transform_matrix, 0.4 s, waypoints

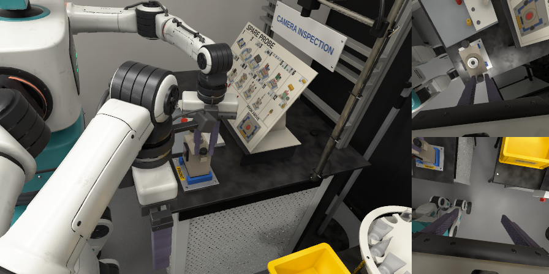R 230 -350 224, 0 0 -100, 0 -100 0, 128. L 423 -112 145, 0 0 -100, 96 -29 0, 26. Base. Camera 179 -633 653, 33 70 -63, 93 -35 9
right matrix: 1.000 0.000 0.001 0.230 0.000 -1.000 0.002 -0.350 0.001 -0.002 -1.000 0.224; gripper: 0.128
left matrix: 0.286 0.958 -0.002 0.423 0.958 -0.286 0.002 -0.112 0.002 -0.002 -1.000 0.145; gripper: 0.026
base: 0.000 0.000 0.000

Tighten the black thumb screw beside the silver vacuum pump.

right matrix: 1.000 0.000 0.000 0.230 0.000 -1.000 0.002 -0.350 0.000 -0.002 -1.000 0.224
left matrix: 0.100 0.995 -0.003 0.423 0.995 -0.100 0.002 -0.112 0.002 -0.003 -1.000 0.145; gripper: 0.008
